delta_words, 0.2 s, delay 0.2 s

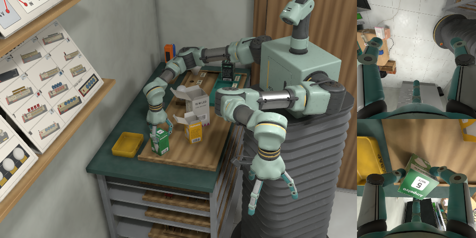R -163 1143 1539, 0 100 0, 71 0 -70, 60, tips 0 -34 146, 35 19 146, -36 19 146. L 201 884 880, 0 100 0, -37 0 93, 142, tips 0 82 147, 71 -41 147, -71 -41 147. Base. Camera 1241, -4 57 82, 100 6 0

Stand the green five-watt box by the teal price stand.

R up 43 away 1 tipaway 0 close 14t500506498i487496497m512496497 L right 0 B500500500
